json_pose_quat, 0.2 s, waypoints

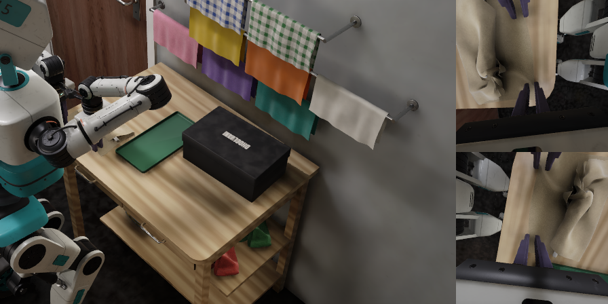R 299 -48 13, 0 1 -100, 99 11 0, 15. L 277 126 13, 0 0 -100, -99 -12 0, 14. Base. Camera -542 -1353 1480, 55 46 -70, 69 -72 7
{"right": {"position": [0.299, -0.048, 0.013], "rotation": [0.003, -0.666, -0.746, -0.001], "gripper": 0.015}, "left": {"position": [0.277, 0.126, 0.013], "rotation": [0.000, -0.747, 0.665, -0.001], "gripper": 0.014}, "base": [0.000, 0.000, 0.000]}

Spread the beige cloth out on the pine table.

{"right": {"position": [0.305, -0.048, 0.011], "gripper": 0.007}, "left": {"position": [0.281, 0.127, 0.011], "gripper": 0.007}, "base": [-0.001, 0.000, 0.000]}
